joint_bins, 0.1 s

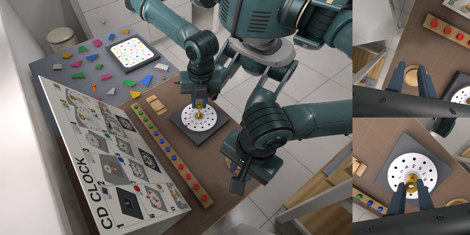R joints 100 3 -96 87 -80 86 -140, 408 68 849, -1 -1 -100, -69 73 0, 22. L joints 94 51 -90 89 -88 93 -141, 510 289 857, 1 0 -100, 1 -100 0, 25. Torso joints 254. Base. Camera 719 321 1332, -38 -45 -81, -71 70 -6

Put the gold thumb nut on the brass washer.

128 127 128 127 128 128 127 28 128 128 128 128 128 128 128 57 128 128 128 128
